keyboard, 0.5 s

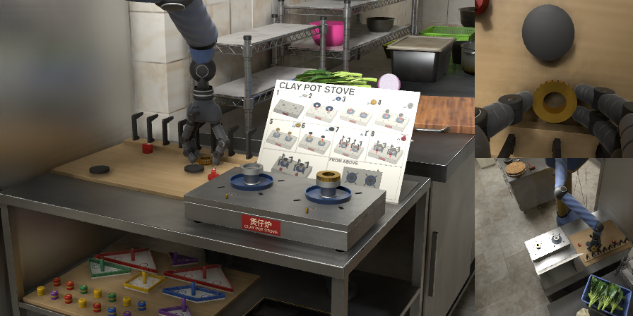R -106 635 2096, 0 100 0, -87 0 49, 50, tips 0 -37 177, 15 35 178, -15 34 178. Base. Camera 1450, -1 29 96, 100 2 0

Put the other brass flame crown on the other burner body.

> d6 r18 s17 x18 thumb 0 16 -5 index 0 -13 -3 middle 0 -13 -2
